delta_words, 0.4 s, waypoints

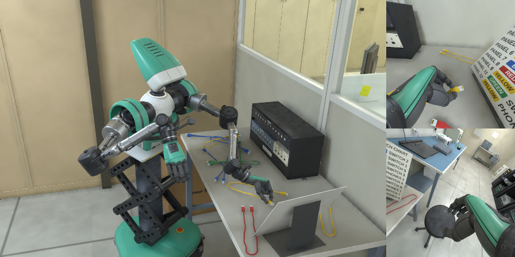R -34 726 1181, 19 98 4, 25 0 -97, 40, tips 15 19 124, 21 74 125, 4 74 125, -13 75 122, -28 77 109. L 337 956 1344, 34 76 -55, -87 3 -50, 1, tips 17 -36 124, 17 -59 125, 7 -45 63, -10 -43 56, -22 -42 51. Base. Camera 1776, 0 41 91, 100 0 0

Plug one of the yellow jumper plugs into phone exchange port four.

R right 0t500500500i500500499r500500500l500500500 L right 6 down 11 near 8 tipaway 0 close 1t503477491i503524489m500501500r500500500l501501501 B500500500
